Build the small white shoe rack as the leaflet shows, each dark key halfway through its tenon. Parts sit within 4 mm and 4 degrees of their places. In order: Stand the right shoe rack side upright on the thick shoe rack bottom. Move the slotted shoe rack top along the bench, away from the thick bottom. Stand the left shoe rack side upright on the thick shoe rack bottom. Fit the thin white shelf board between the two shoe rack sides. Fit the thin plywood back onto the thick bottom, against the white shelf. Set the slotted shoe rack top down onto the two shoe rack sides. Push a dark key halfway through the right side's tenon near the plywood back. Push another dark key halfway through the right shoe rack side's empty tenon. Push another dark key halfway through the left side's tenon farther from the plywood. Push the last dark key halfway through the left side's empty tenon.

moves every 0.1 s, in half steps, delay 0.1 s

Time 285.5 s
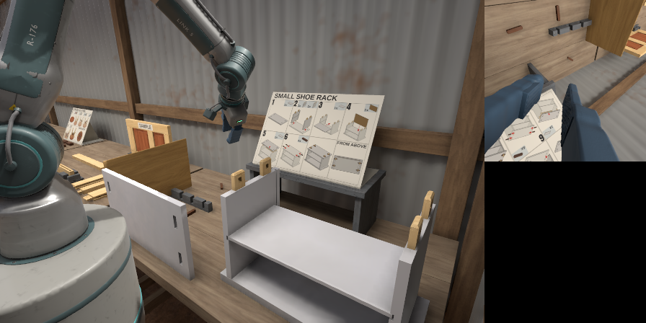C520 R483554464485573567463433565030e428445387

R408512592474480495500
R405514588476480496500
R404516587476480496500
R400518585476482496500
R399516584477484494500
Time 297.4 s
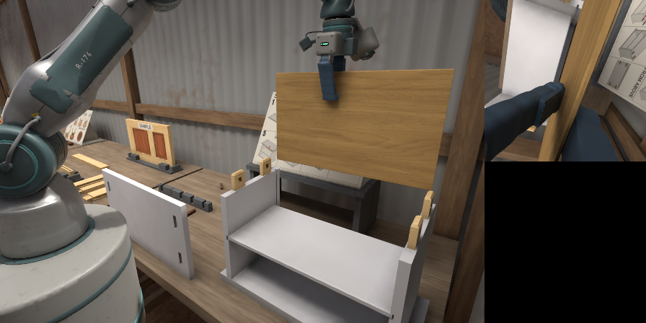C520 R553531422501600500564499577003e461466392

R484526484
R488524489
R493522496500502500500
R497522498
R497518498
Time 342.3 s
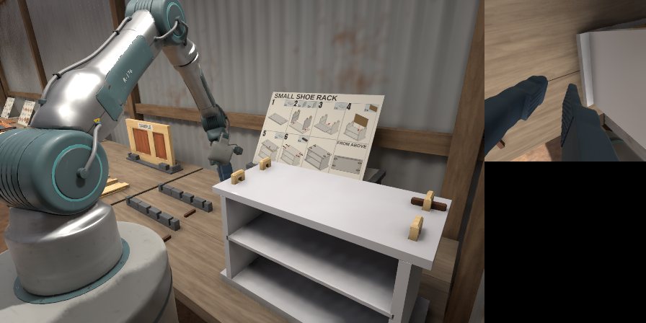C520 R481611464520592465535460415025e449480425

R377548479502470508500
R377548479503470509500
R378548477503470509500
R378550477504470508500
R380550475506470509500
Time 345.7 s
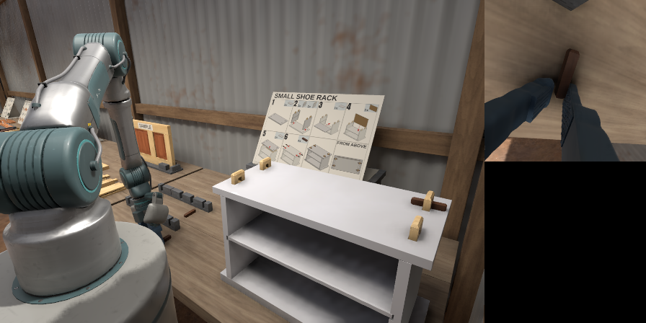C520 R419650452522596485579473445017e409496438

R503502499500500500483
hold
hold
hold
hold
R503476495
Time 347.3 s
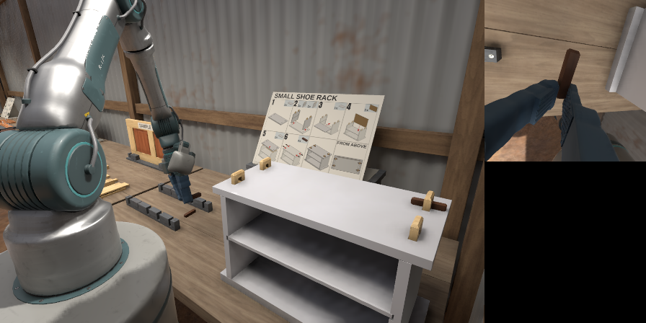C520 R450609456520596480562471427010e429468418

R606416518505524496500
R605418515505524496500
R608420511505524496500
R608422507505524496500
R611424502505526496500
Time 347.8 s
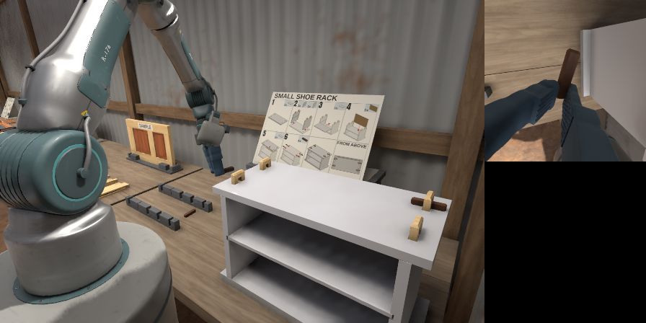C520 R478588460518596480544474414010e442461408

R613430493506526494500
R615436485508528496500
R616444474507528497500
R616452462506530499500
R612462447504532498500
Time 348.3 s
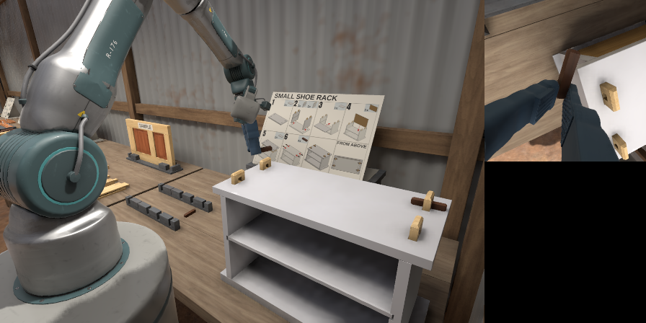C520 R509571456515597481520478405010e454459400

R608468435504532498500
R599474419503532499500
R589480406501532503500
R575482394498532503500
R564484386495530504500
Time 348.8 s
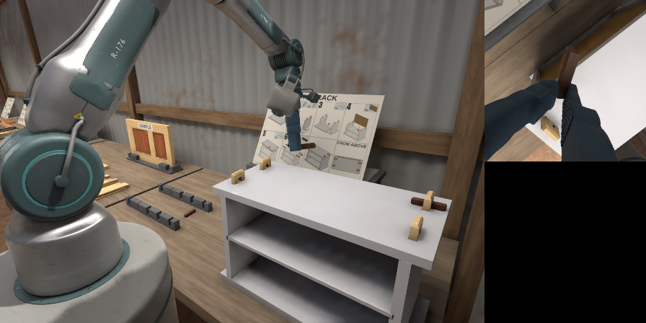C520 R535565436507598480492481402010e467459391

R551484380495530504500
R541486376494530506500
R533488371494530508500
R529490370494530508500
R527490369493530507500
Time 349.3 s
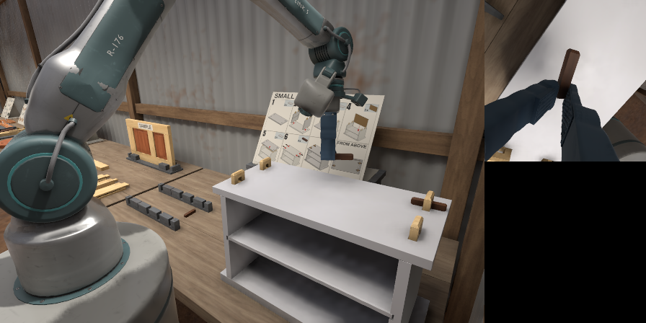C520 R548562404495597477467477409010e475458378

R526488371493528507500
R526490371494528506500
R524492374495528504500
R520496386495524504500
R516502403493520503500
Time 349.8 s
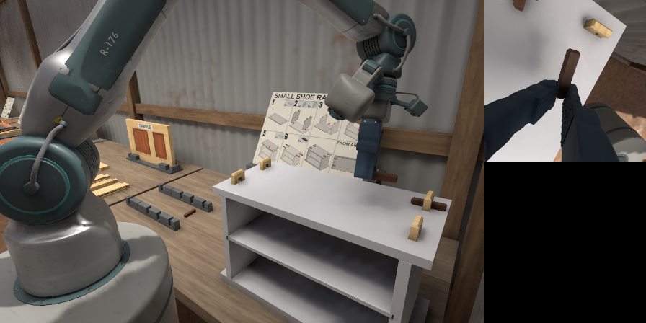C520 R555560371484596476446471421010e481458364

R510510430494514501500
R507516454497508501500
R501522477
R498524492498502499500
R497516498
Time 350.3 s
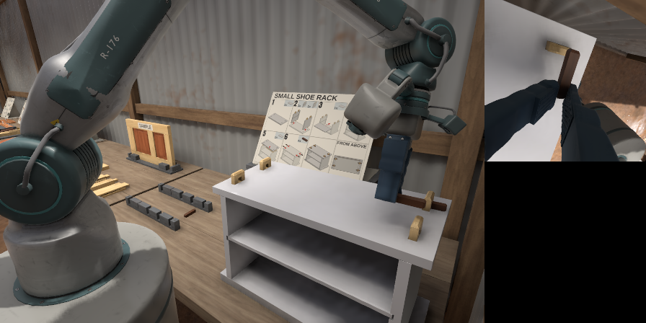C520 R558564357480595475440468427010e486461358

R497504501
hold
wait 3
R494496498
R491496499
hold
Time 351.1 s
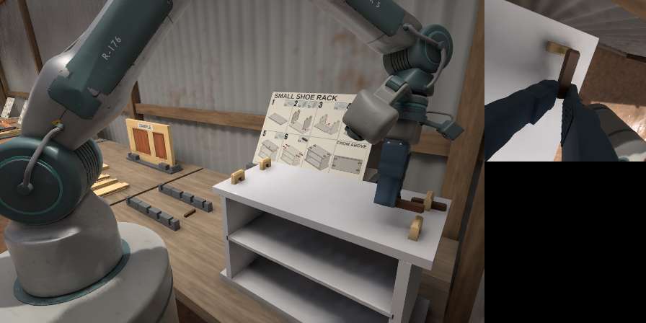C520 R557566357480595475439468427010e486461358

hold
hold
R487508508
R476518518
R476526518
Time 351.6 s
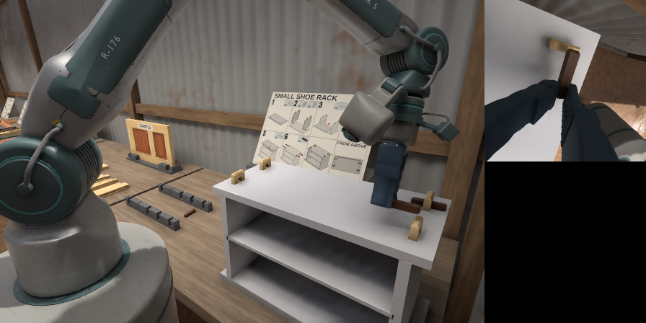C520 R556567358480595475439468427010e486461358

R483530511
R493532503502500501500
R498528499
R501520498
R501514496
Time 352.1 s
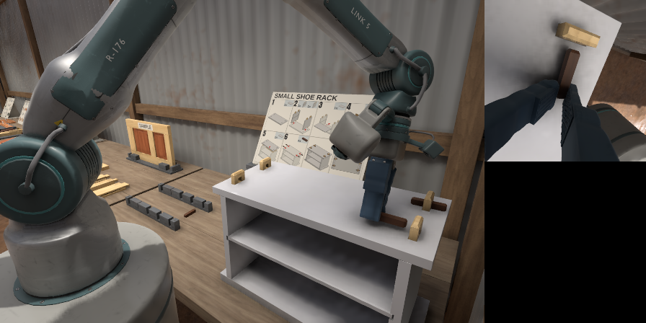C520 R554575361479595475439468427010e487463360

R504504493
R508500488501498498500
R512496486
R514498483500498500500
R517498482
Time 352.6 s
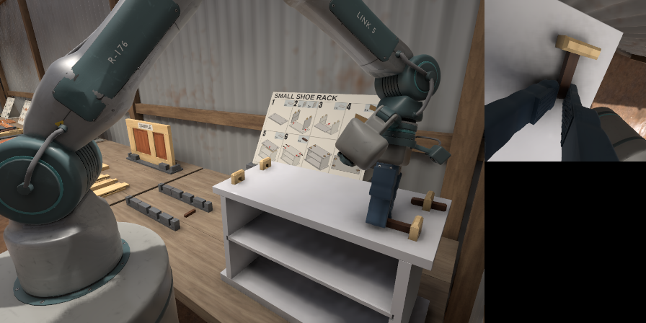C520 R556577358480595475440468427010e489464359

R519498482500498500500
R519496482
R517496482
R512498486499496497500
R506498492
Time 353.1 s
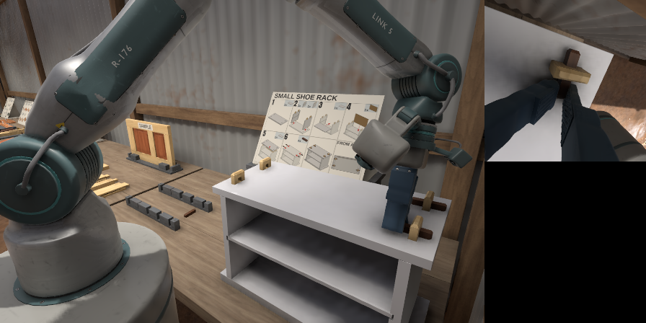C520 R561577354480595475441468426010e493467358

R501496496
R499496497500500500500
hold
hold
R497498501500500500510
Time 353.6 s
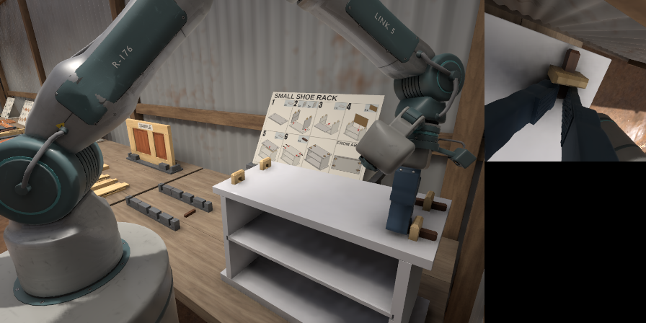C520 R562577353481595475442468425010e493467357

R497498501500500500508
hold
hold
hold
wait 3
R493494496
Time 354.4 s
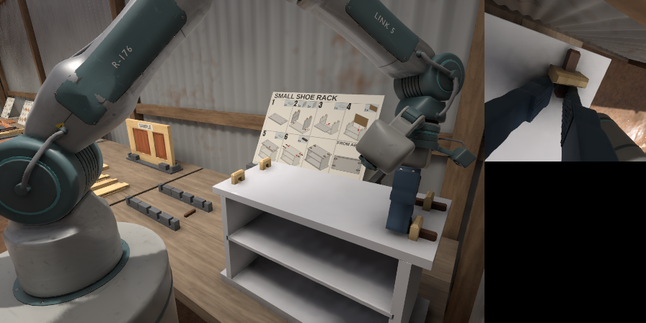C520 R562577353481595475442468425017e493467357

R492488494
R491478496
R491468499
R490450501
R492436502501500498506
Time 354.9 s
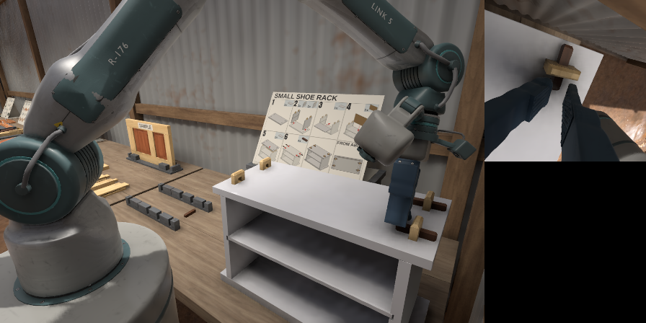C520 R561572353481595475442468425019e491465357

R493428503
R494430501
R497444501
R498462499
R497482498
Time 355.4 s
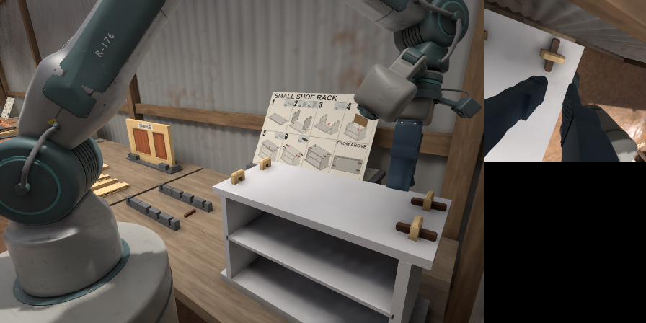C520 R560556354482595475441469425025e484459356

R497492498
hold
hold
hold
R497498498 B502505500
B505513500
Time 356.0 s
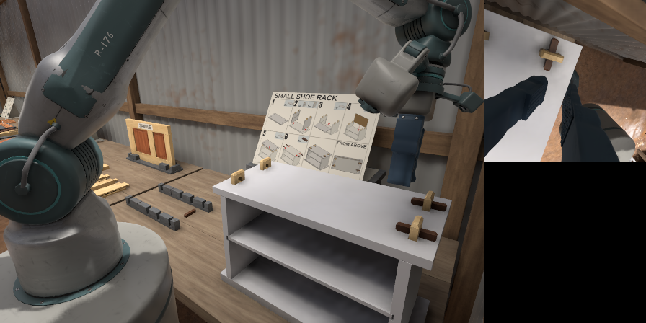C520 R560555354481595475441469425025e484459356

B509523500
B512532500
B515541500
B518549500
B521556500
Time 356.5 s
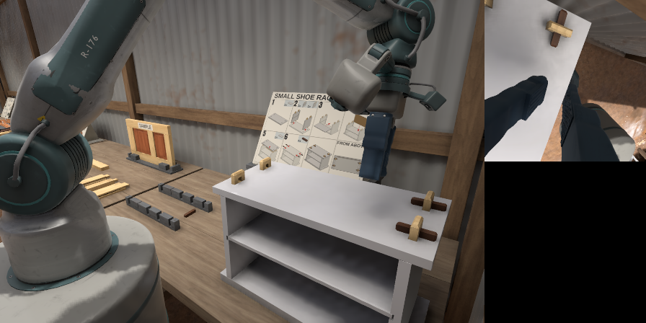C520 R550555363481595475441469425025e473459365

B523561500
B524564500
B525566500
B525567500
B525567500
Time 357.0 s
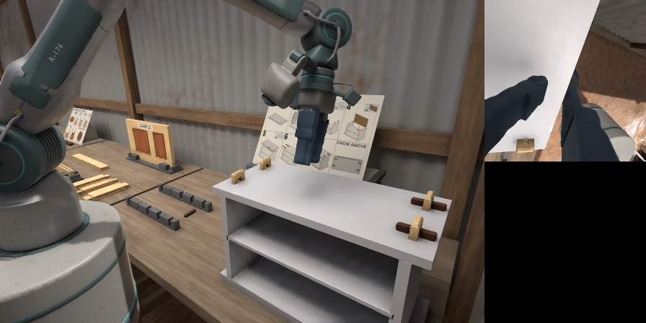C520 R524555384481595475441469425025e448459387

B524564500
B522560500
B520555500
B518548500
B515541499
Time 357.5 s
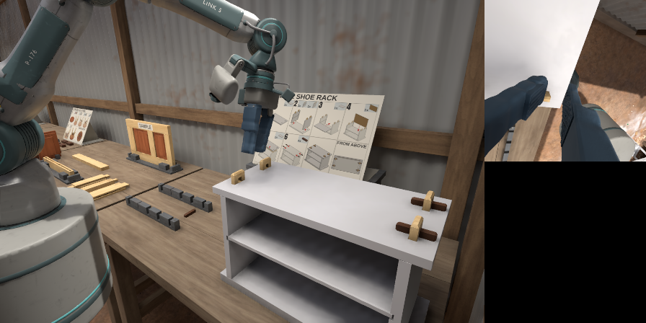C520 R500555405481595475441469425025e422459409

B512532500
B509523500
B505513500
hold
hold
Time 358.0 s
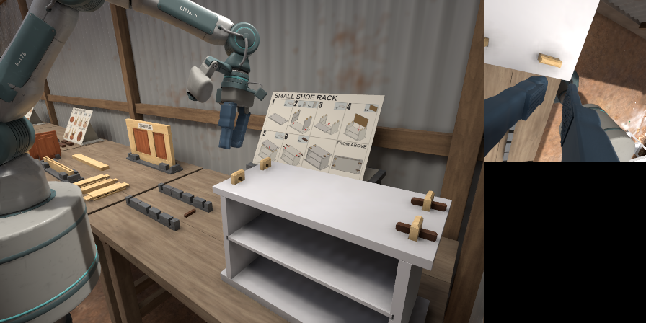C520 R486555417481595475441469425025e410459419

hold
hold
hold
hold
hold
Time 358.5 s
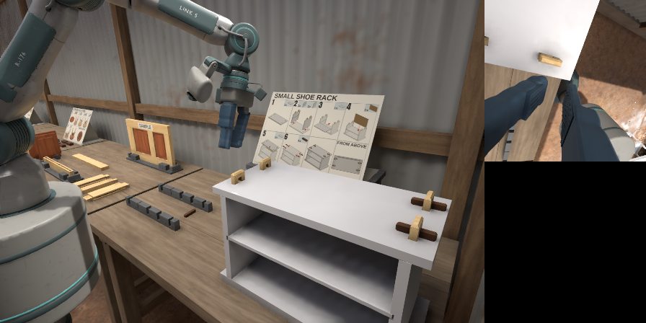C520 R486555417481595475441469425025e409459420

R490510515500508500500
R481526533500516500500
R471546555501526498500
R462558571503534499500
R455570586503540499500
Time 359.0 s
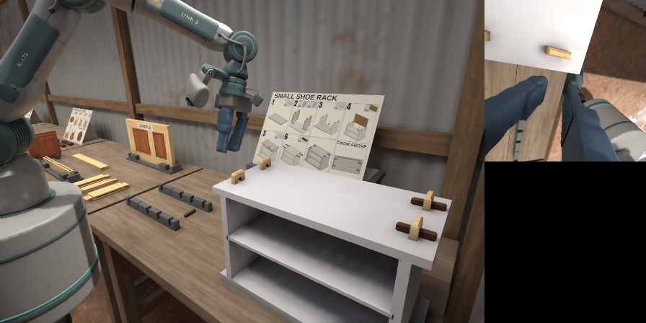C520 R483560423479595477434469432025e410460422

R454576592503544499500
R451578595503546499500
R451578595503546499500
R450576597503546499500
R449578595503546499500
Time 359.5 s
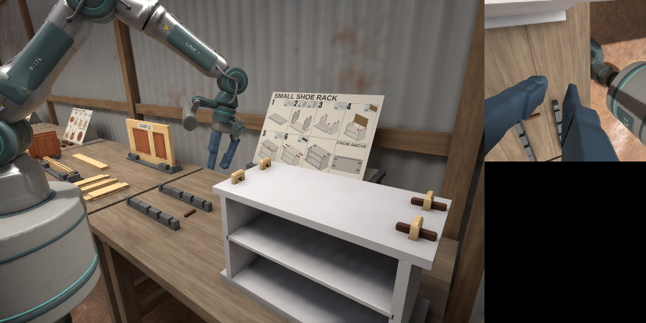C520 R472580447473595488412470462025e414465431

R450578597503548499500
R451578595504548498500
R451578595502548497500
R451578595502546497500
R450578597503546499500
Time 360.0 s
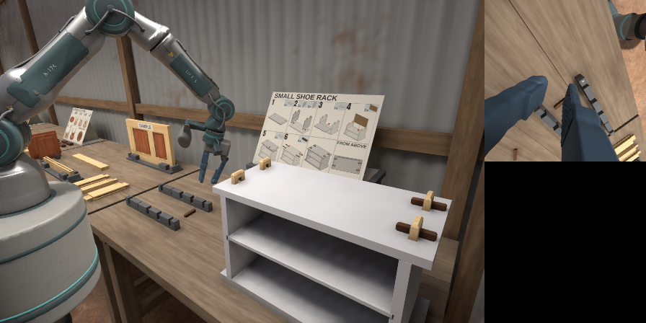C520 R459601473471596500404471501025e417472443

R451580595503546499500
R452580593502548497500
R452580591501546496500
R456580581501542496500
R461578570502534497500
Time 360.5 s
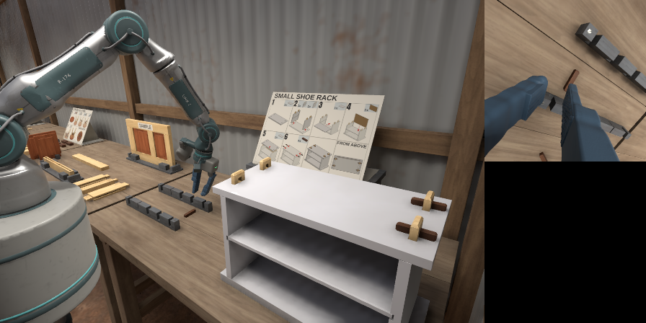C520 R447623498475596511413472540025e417483458

R468572551502524497500
R476564532502514497500
R484550516
R490534508
R493516503
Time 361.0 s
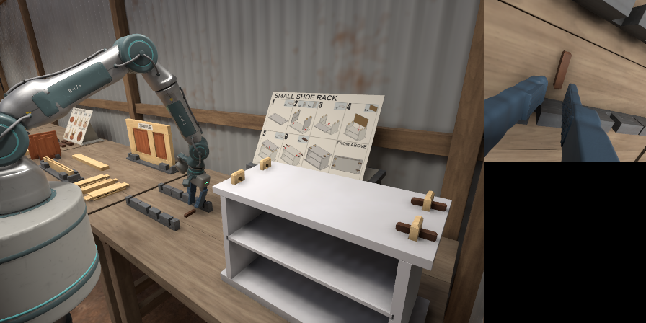C520 R440642510479597515422474556025e418495469

R497504501
hold
hold
R499504504502500501500
R499510509
R498518506501502503500
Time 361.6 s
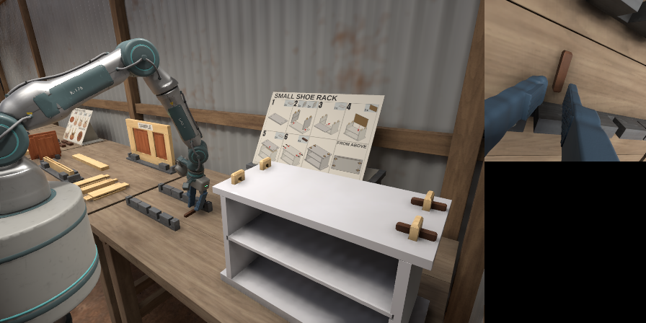C520 R439644511479596517422473556025e418498470

R498518503
R500518500
R499514497501500498492
R499510497
hold
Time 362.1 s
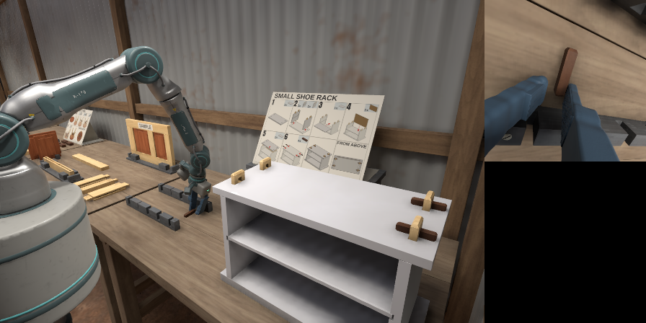C520 R440649512478596517422472557024e420502472

hold
R498500499
R497500498500498500483
hold
R498500499500500500500
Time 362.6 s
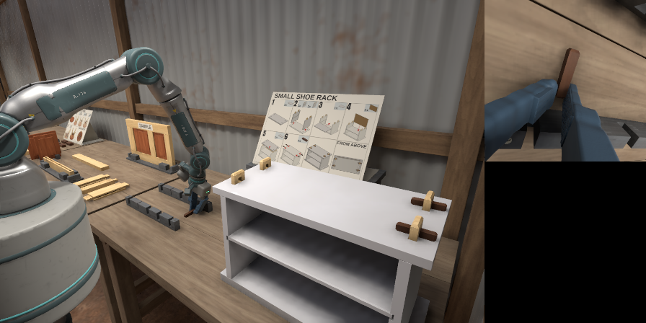C520 R440650512478596517422472556011e420503472

hold
hold
hold
R498474496
R500448493498502499500
R512422479497510501500
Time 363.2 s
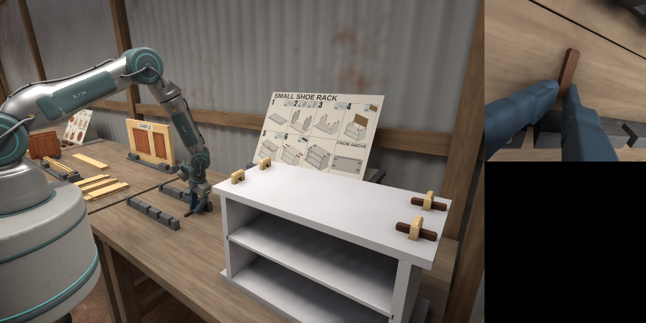C520 R440650511478596517422472556010e420502471

R527412463495518504500
R546406444496530509500
R560406434495540511500
R568408427496546514500
R569408426496546514500
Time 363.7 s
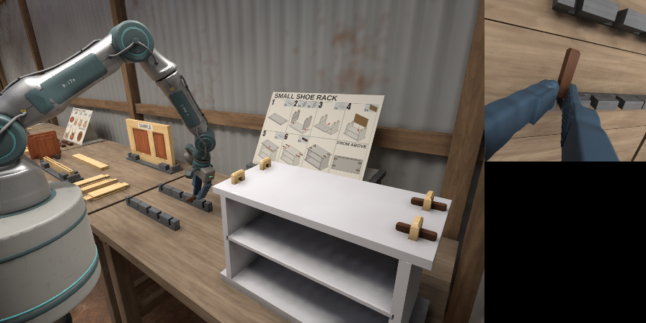C520 R449627501478596519437471572010e419486458

R567410424496546514500
R565410423495546511500
R565410423496546509500
R566410422498546511500
R563412419499548509500
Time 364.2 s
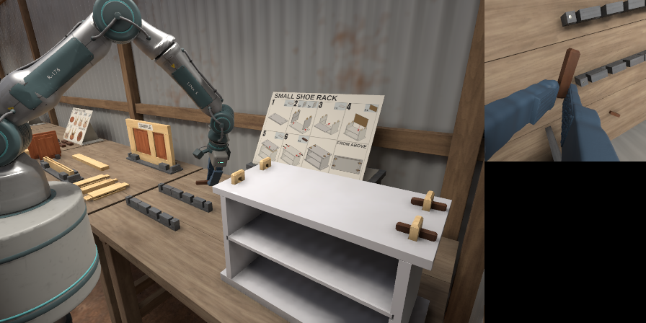C520 R467604481477594527476468592010e420475439

R563412417498548506500
R558412413498546503500
R554412411497546501500
R553416406495546497500
R551420402493546496500
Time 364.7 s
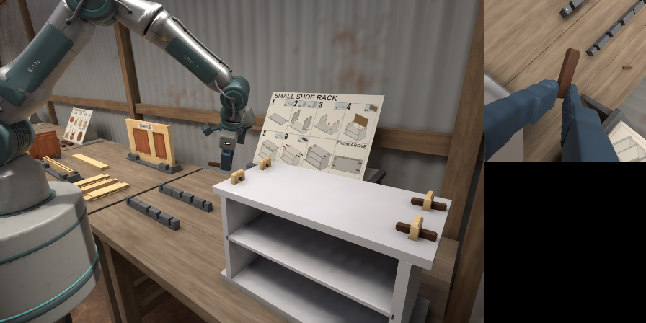C520 R483581459485593535518468593010e416466422

R548428395491544492500
R549436391492542487500
R549446383491538484500
R545458381492532483500
R540474390494526484500
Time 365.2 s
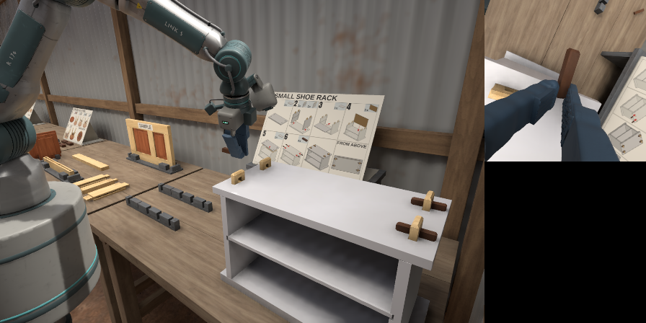C520 R497564431506595531550470581010e408458410

R531486403493522486500
R522500428493516488500
R513512451496508492500
R506524477498504496500
R501526491
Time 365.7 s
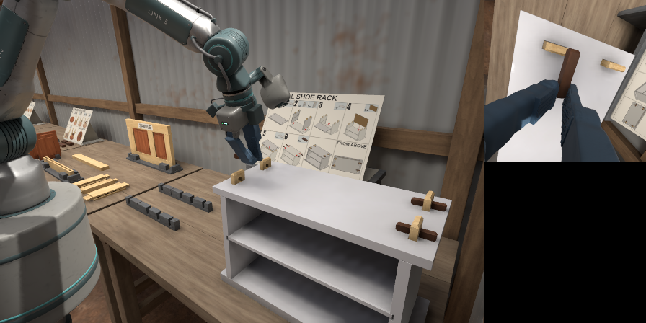C520 R504561409521595525560468573010e406457403

R496516499
R496504499
hold
hold
R506508492
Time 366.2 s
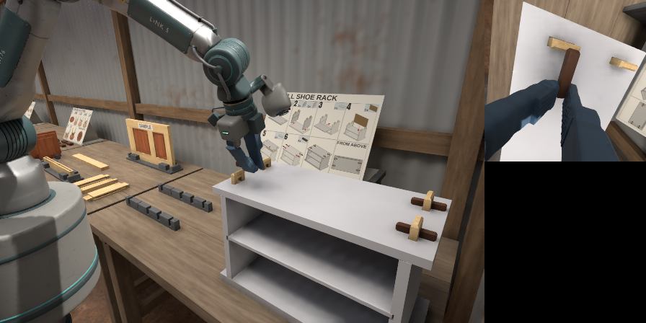C520 R505565408522595524561468573010e408458402

R516518484
R516528484
R511530491
R501530496
R496526499
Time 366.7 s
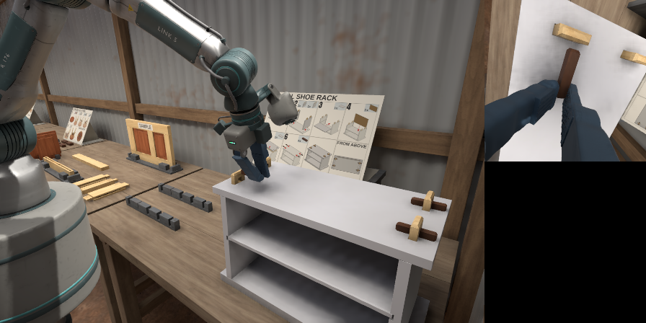C520 R508571405521595524561468573010e412462401

R494522501
R493514503
R489506505500498500500
R484498509
R482496512
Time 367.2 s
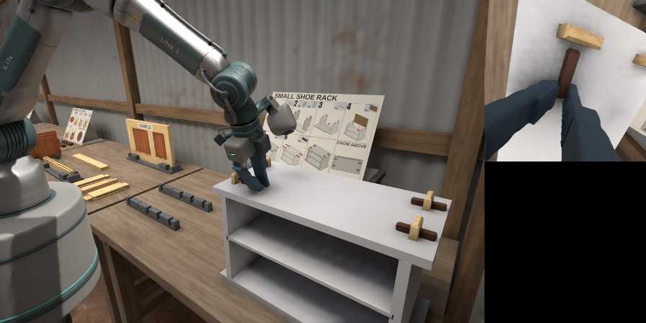C520 R507577406521595524560468573010e414463401

R481496514500498500500
R480498516
R477498516502498501500
R476496515
R478496514500498500500
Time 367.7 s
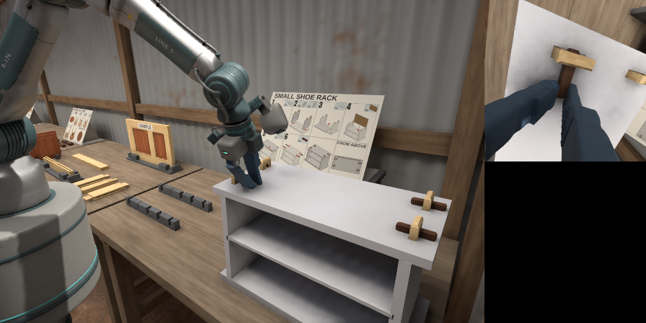C520 R503577410521595525559468574010e411461403

R482498512
R487498508500498500500
hold
hold
hold
